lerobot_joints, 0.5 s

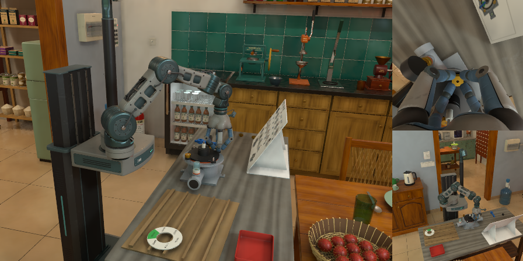R joints 54 -102 36 82 -1 62 118, 464 198 120, 0 0 -100, 33 -94 0, 21, tips 0 -19 156, 20 0 156, 0 20 156, -20 0 156. Torso joints 581. Base. Camera 816 -1187 705, -30 89 -34, 94 33 3
{"j1.pos": 54.5, "j2.pos": -101.6, "j3.pos": 36.1, "j4.pos": 81.9, "j5.pos": -0.5, "j6.pos": 62.1, "j7.pos": 118.2, "grip.pos": 13, "thumb_x.pos": 0.0, "thumb_y.pos": -19.5, "thumb_z.pos": 156.3, "index_x.pos": 19.5, "index_y.pos": 0.0, "index_z.pos": 156.2, "middle_x.pos": 0.0, "middle_y.pos": 20.2, "middle_z.pos": 156.3, "ring_x.pos": -20.1, "ring_y.pos": 0.0, "ring_z.pos": 156.3, "t1.pos": 581.3, "forward.pos": 0.0, "left.pos": 0.0, "turn_left.pos": 0.0}

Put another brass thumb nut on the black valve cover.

{"j1.pos": 55.4, "j2.pos": -102.6, "j3.pos": 36.6, "j4.pos": 80.9, "j5.pos": -0.3, "j6.pos": 62.4, "j7.pos": 168.2, "grip.pos": 3, "thumb_x.pos": 0.0, "thumb_y.pos": -12.3, "thumb_z.pos": 153.1, "index_x.pos": 6.2, "index_y.pos": 0.0, "index_z.pos": 149.6, "middle_x.pos": 0.5, "middle_y.pos": 7.3, "middle_z.pos": 150.2, "ring_x.pos": -6.9, "ring_y.pos": 0.0, "ring_z.pos": 150.0, "t1.pos": 581.1, "forward.pos": 0.0, "left.pos": 0.0, "turn_left.pos": 0.0}
